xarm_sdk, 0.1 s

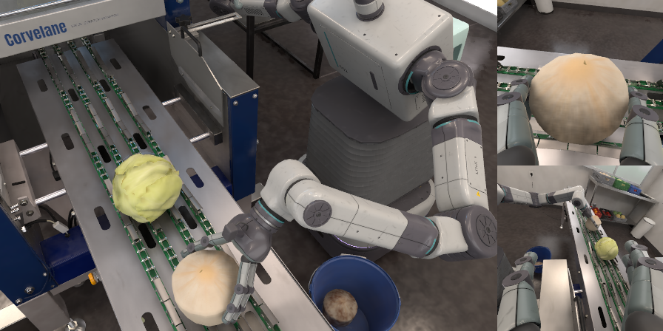R 549 -195 1039, 29 87 -39, 93 -17 31, 126, tips 0 -75 146, 12 74 147, -12 74 147. L 851 336 796, 78 6 -62, 7 -100 0, 126, tips 0 76 145, 12 -75 146, -12 -73 147. Camera 974 657 1472, -36 -57 -73, -85 53 1
right.set_servo_cartesian([548.8, -195.4, 1038.6, 141.5, -59.9, 114.2])
right.set_gripper_position(850)
right.move_thumb(0.0, -74.9, 145.6)
right.move_index(11.5, 73.6, 146.7)
right.move_middle(-11.5, 73.6, 146.7)
left.set_servo_cartesian([851.3, 335.6, 795.5, 179.9, -51.5, 4.2])
left.set_gripper_position(850)
left.move_thumb(0.0, 76.5, 144.6)
left.move_index(11.5, -75.0, 146.0)
left.move_middle(-11.5, -73.4, 146.6)

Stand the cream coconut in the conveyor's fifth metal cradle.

right.set_servo_cartesian([548.9, -195.3, 1038.5, 141.5, -59.9, 114.1])
left.set_servo_cartesian([851.4, 335.7, 795.5, 179.9, -51.5, 4.2])
left.set_gripper_position(835)
left.move_thumb(0.0, 73.3, 145.5)
left.move_index(11.5, -71.1, 147.0)
left.move_middle(-11.5, -66.4, 146.8)
